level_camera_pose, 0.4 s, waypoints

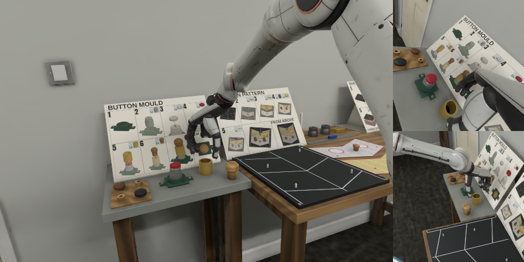R 13 286 779, 1 100 0, -73 1 69, 75, tips 21 18 177, 34 115 178, 9 114 178, -14 57 94, -30 56 85. Camera 373, -1 26 97, 100 6 0
R503571445501600500427501569075t500500500i500500500m500500500r500500500l500500500

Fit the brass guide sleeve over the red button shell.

R503579445501600500427501569059t500508500i500491500m500492500
